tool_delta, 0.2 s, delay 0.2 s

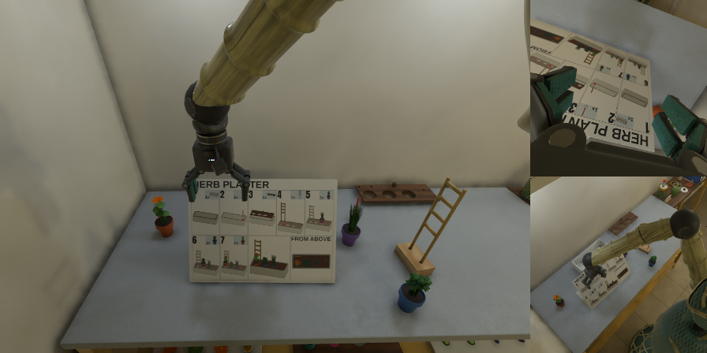R -111 395 496, 0 100 0, -100 0 -2, 112. Base. Head -1 34. Camera 679, 0 56 83, 100 0 0

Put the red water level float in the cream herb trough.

R455420481500500496500 B500500500
